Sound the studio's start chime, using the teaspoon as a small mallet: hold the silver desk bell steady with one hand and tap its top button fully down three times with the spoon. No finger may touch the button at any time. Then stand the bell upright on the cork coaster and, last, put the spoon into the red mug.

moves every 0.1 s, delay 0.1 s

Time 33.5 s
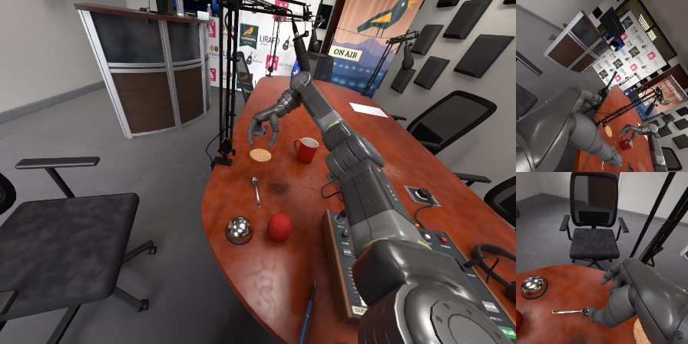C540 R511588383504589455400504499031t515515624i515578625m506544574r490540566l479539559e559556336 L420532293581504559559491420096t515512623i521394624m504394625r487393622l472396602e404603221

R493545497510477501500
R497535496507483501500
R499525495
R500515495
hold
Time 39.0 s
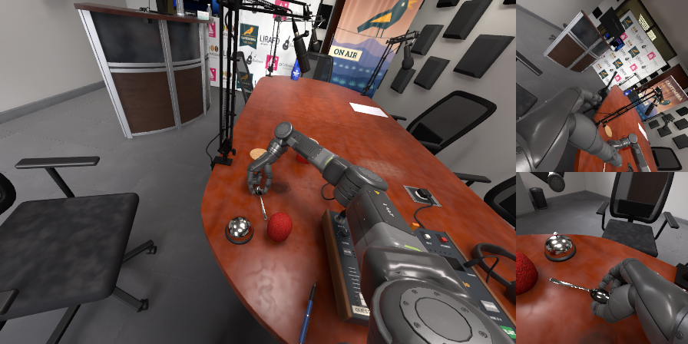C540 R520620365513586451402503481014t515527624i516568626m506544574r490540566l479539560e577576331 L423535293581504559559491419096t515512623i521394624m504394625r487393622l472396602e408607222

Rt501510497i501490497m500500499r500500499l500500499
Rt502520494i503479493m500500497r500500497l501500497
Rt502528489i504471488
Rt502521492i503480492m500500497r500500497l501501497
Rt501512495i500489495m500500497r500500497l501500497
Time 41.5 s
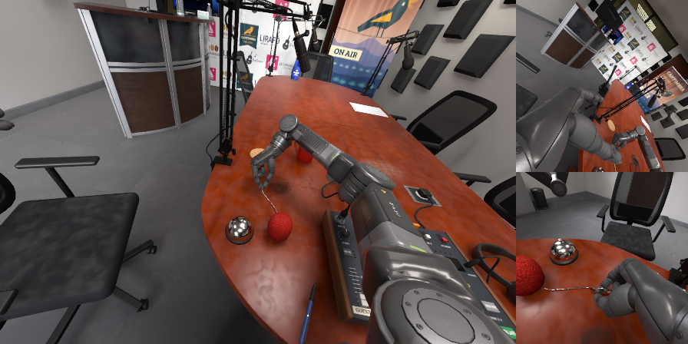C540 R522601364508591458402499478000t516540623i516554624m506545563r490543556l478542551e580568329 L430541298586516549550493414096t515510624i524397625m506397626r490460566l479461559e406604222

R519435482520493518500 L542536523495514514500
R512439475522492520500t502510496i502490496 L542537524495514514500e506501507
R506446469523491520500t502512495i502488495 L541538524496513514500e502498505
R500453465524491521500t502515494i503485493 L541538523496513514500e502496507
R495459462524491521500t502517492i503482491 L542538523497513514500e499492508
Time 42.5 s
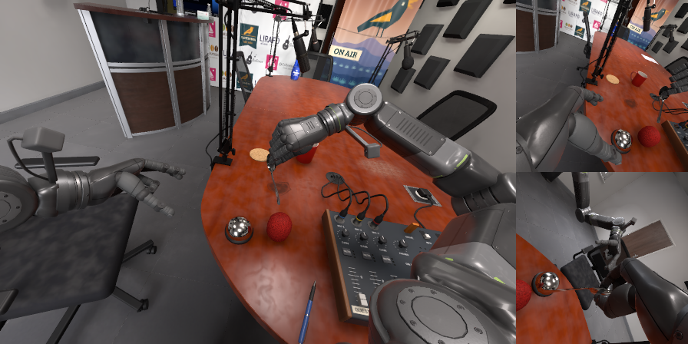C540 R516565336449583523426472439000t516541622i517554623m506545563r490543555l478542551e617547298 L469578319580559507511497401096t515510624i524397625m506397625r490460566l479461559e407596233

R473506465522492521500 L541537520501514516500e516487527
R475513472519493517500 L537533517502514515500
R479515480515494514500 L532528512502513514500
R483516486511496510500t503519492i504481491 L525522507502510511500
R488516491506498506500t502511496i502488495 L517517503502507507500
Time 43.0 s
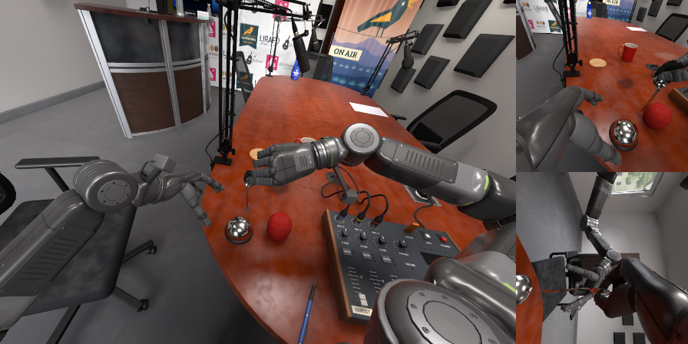C540 R504569325427557538440474424000t516541622i517554623m506545563r490543555l478542551e620547292 L486595327564577492489499401096t515510624i524397625m506397625r490460566l479461559e415591244

R493512494503499502500t501507498i501492497 L510510500501503504500
R497506497
R499501498
Rt501509497 L500499499
L500499499
hold
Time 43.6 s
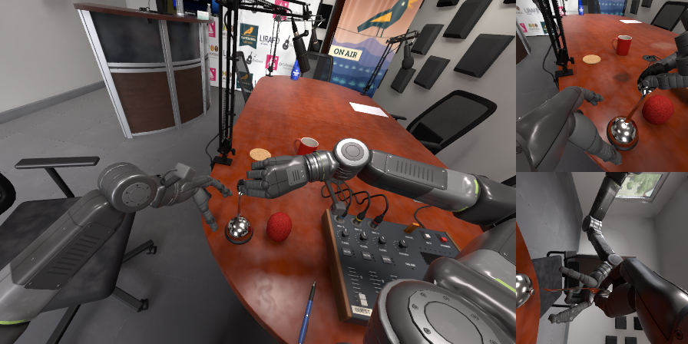C540 R502573324426555538442475423000t516540623i516554624m506545563r490543555l478542551e620548293 L488598327561579491486499401096t515510624i524397625m506397625r490460566l479461559e417592245

hold
L500498498
L500497497
hold
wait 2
L504504499
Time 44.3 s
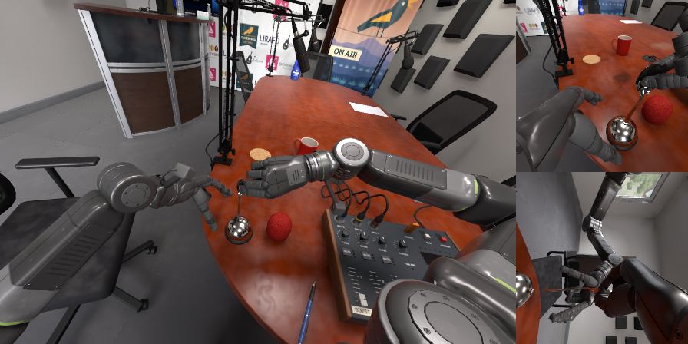C540 R502573324426555538442475423000t516540623i516554624m506545563r490543555l478542551e620548293 L488598326561579491486500401096t515510624i524397625m506397625r490460566l479461559e416592245

L510511498
L517519496
L519522496
L519523496
L517521496
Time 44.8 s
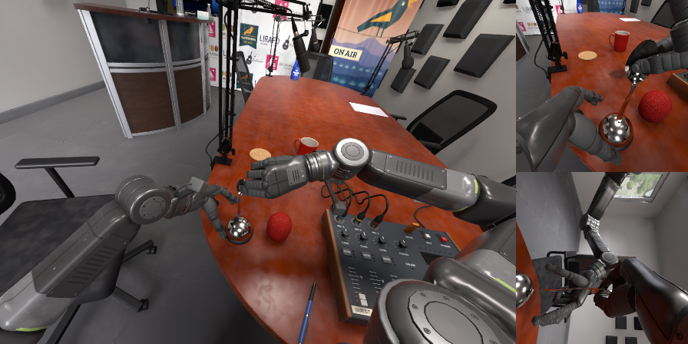C540 R502573324426555538442475423000t516540623i516554624m506545563r490543555l478542551e620548293 L495606326561579491486499401096t515510624i524397625m506397625r490460566l479461559e420597244

L515518497
L511515497
L508511498
L506507498
L503503498
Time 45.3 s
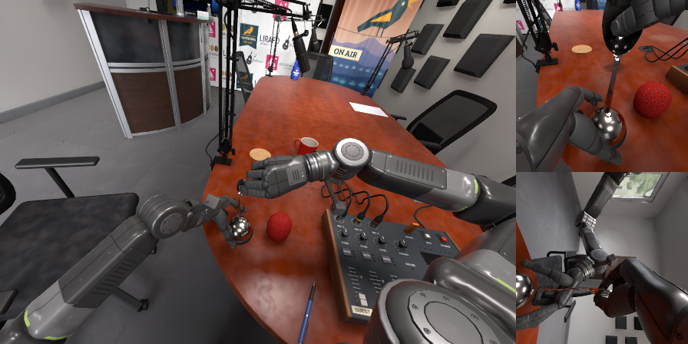C540 R502573324426555538442475423000t516540623i516554624m506545563r490543555l478542551e620548293 L501614325561579491486499401096t515510624i524397625m506397625r490460566l479461559e424601244

L501501498
hold
Ri502490496
hold
Lt500493501i500504500m500505500
hold
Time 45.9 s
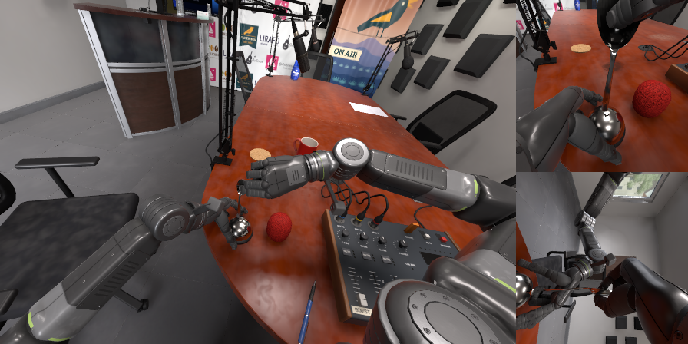C540 R502573324426555538442475423000t516540623i517554624m506545563r490543555l478542551e620548293 L501614325561579491486499401095t515508624i524398626m506398625r490460566l479461559e424601243

Li500504500
Lt500496500i500504500m500505500
Li500505500
Lt500497500m500505500
Lt500497500i500504500m501505500
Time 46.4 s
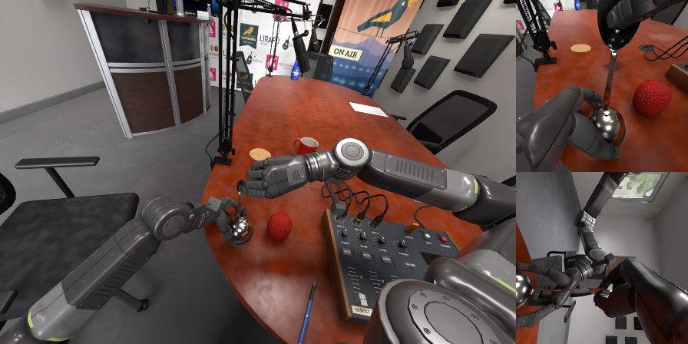C540 R502573324426555538442475423000t516540623i517554624m506545563r490543555l478542551e620548293 L501614325561579491486499401079t515500625i524406626m506405625r490460566l479461559e424601243

Lt500497500i500504500m501505500
Lt500497500i500504500m500505500
Lt500497500i500504500m500505500
Lt500502500i500504500m499500500
Li500504500m500499500
Li500504500
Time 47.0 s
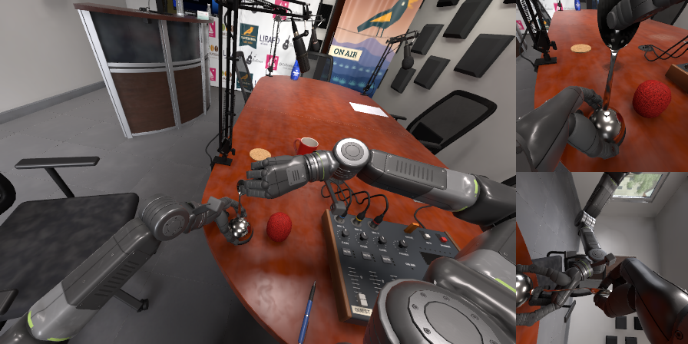C540 R502573324426555538442475423000t516540623i517554624m506545563r490543555l478542551e620548293 L501614325561579491486500401073t515499625i524412626m506410625r490460566l479461559e424601243

Lt500496500i500501500m500502500
Lt500490500i500502500m500506499r500500498l500500498
Lt500484500i500505500m500508499r500500497
Li499507500l501500497
Lt501486500i499509500m500508499r500500497
Lt501486500r500500497l501499498
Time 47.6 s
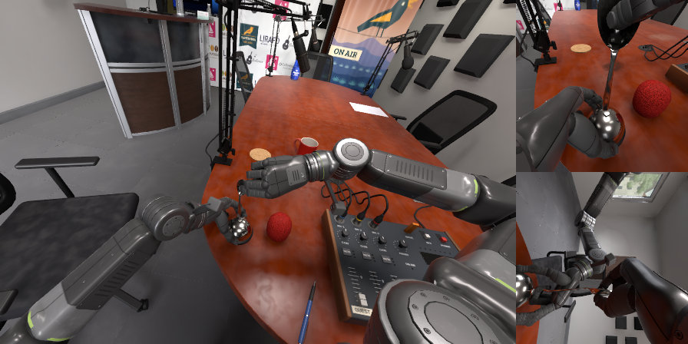C540 R502573324426555538442475423000t516540623i517554624m506545563r490543555l478542551e620548293 L501614325561579491486500401069t515497625i523414626m506412625r490460561l479460556e424601243

Ll500500498
Lr500500497l500500498
hold
Lt501485500r500499497l500499498
R500499499
R501501500
R503502500 Lr500499498l500499498
R503504500
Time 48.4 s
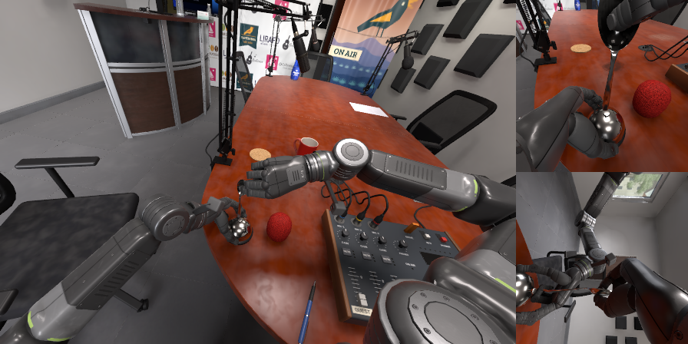C540 R503574324426555538442475423000t516540623i517554624m506545563r490543555l478542551e620548292 L501614325561579491486500401069t515497624i523414626m506412625r490458557l478459552e424601243

R502505500
R501505499 Lr500498499
R500505499
R500506499
R500507499
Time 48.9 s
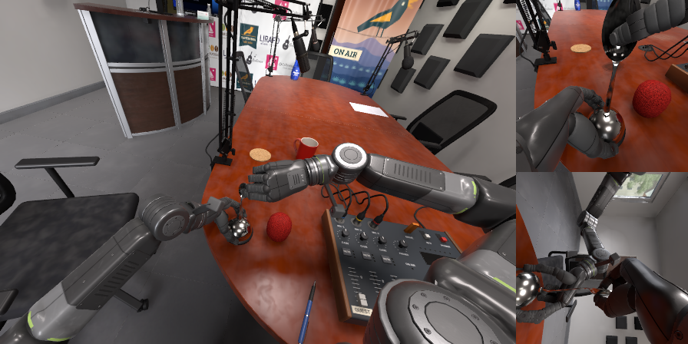C540 R503577324426555538442474423000t516540623i517554624m506545563r490543555l478542551e620548292 L501614325561579491486500401069t515497624i523414626m506412625r490457555l478458551e424601243

hold
hold
Rt501511496i502487495
R499500499t502514495i503485494
Rt502517493i503482492
Rt503521491i503478489
